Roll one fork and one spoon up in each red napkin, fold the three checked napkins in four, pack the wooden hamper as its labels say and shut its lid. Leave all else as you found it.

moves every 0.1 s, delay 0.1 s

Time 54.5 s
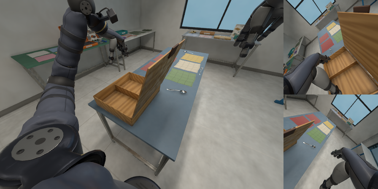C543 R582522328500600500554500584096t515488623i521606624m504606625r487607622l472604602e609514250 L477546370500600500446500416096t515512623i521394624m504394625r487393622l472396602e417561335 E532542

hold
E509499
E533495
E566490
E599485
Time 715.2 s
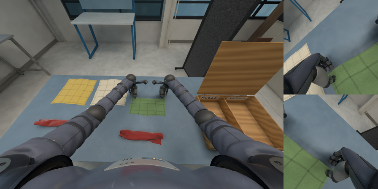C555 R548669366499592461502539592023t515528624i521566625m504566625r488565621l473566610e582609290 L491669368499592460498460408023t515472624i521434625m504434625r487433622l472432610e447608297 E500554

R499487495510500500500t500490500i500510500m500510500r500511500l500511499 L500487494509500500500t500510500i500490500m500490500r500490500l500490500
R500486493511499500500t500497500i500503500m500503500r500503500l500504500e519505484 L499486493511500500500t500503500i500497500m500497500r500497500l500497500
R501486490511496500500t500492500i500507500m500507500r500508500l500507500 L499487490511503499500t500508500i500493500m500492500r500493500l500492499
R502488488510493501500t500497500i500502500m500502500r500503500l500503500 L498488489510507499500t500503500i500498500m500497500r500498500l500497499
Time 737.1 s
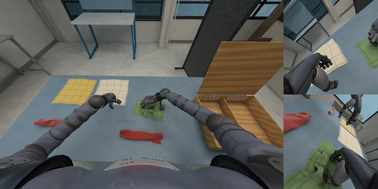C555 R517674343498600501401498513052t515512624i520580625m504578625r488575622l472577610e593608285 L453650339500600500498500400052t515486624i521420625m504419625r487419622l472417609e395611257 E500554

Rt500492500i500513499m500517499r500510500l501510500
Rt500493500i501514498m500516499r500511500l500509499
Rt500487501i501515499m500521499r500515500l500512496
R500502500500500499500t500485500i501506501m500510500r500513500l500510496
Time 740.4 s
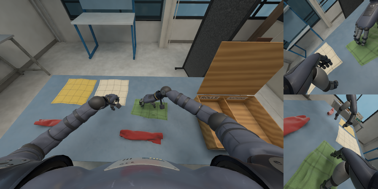C555 R517669343500600500401500514095t515491624i521598626m504603625r488604622l472600605e594606286 L458651336500600500478500402053t515487624i521419625m504419625r487419622l472417609e393609257 E500554

R507499514500502500500t500505500i500500498m500494500r500496500l500498501 L513502495500513500500
R508499516500503500500t500507499i500495499m500490500r500493500l500495502 L514503494500514500500
R509499518t500506499i500492499m500489500r500489500l500492503 L514503495500514499500
R509500519500502499500t500508499i500490499m500488500r500489500 L515503495500515499500t500501500m500499500r500499500l500499500
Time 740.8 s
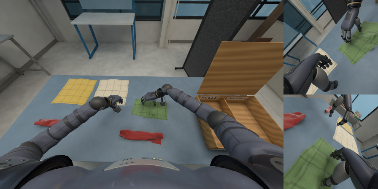C555 R520669349500600500402500518080t515501625i521595626m504596625r488597622l473595607e593605288 L463652333499600500459500409053t515487624i521419625m504419625r487419622l472417609e392608259 E500554

R509500518t500504500i500490500m500489500r500490500l500492501 L516503496500515500500
R507500515500501500500t500504500i500495500m500495500r500496500 L516503496500516500500
R504499509t500504500i500497500m500497500r500496500 L517503497500516500500
R502500502 L518504497500516500500
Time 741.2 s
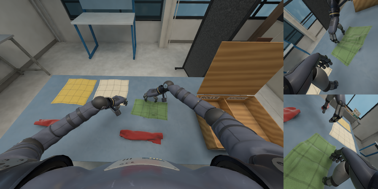C555 R524669356500600500402500520061t515507625i521583625m504583625r488584622l473585609e591604291 L470653331500600500440500420054t515488624i521419625m504418625r487418622l472416609e393607262 E500554

Rt500501500 L519504498500516499500
Rt500507500i500495500m500497500 L519503499500516499500
R500500500t500503500i500498500m500499500 L518503499500516500500
Rt499500500i501501500 L518504500500517500500
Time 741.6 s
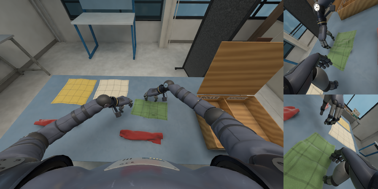C555 R524669357500600500402500520055t515512625i520581625m504582625r488582622l473584609e591604291 L478655331500600500422500437054t515488624i521419625m504418625r487418622l472416609e395607268 E500554

Rt500498500m500501500 L519505500500517500500
Rt500498500 L519505501500516500500
L519505501500516500500
L519505501500516500500
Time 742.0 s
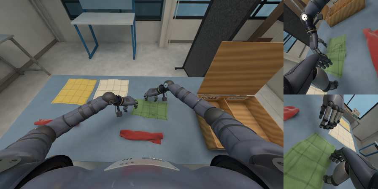C555 R524669357500600500402500520054t515512625i521582625m504581625r488582622l473584609e591604291 L485656330499600500410500456054t515488624i521419625m504418625r487418622l472416609e400606275 E500554

L520505500500515499500
L521505500500515499500
L521506501500515500500
L521507501500514500500
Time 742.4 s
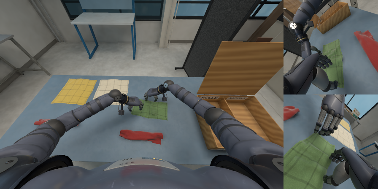C555 R524669357500600500402500520055t515512624i521582625m504582625r488582622l473584609e591604291 L494659331500600500402500481054t515488624i521419625m504418625r487418622l472416609e407607281 E500554

L522507501500513500500
L522507501500512500500
L523508501500511500500
L524509501500510500500
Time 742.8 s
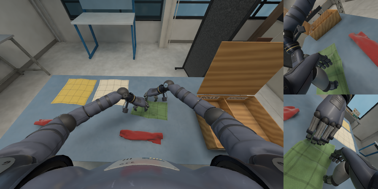C555 R524669357500600500402500520055t515512624i521582625m504582625r488582622l473584609e591604291 L504662331500600500400500501054t515488624i521419625m504418625r487418622l472416609e416608288 E500554

L526509501500509500500
L526510501500508500500
L524509501500507500500
L521508501500506500500
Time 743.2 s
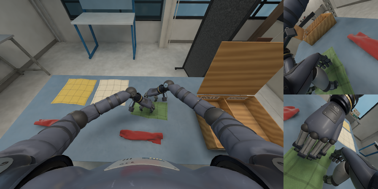C555 R524669357500600500402500520055t515512624i521582625m504582625r488582622l473584609e591604291 L515666331500600500401500515054t515488624i521419625m504418625r487418622l472416609e428609292 E500554

L513505500
hold
hold
hold
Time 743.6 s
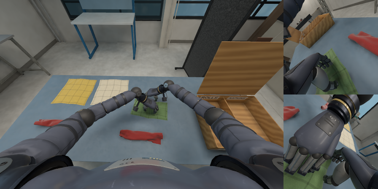C555 R524669357500600500402500520055t515512624i521582625m504582625r488582622l473584609e590604291 L520669332500600500402500520054t515488624i521419625m504418625r487418622l472416609e434609294 E500554

L500500500500501500500
hold
R500504500 L501503500
R500507500 L500507500
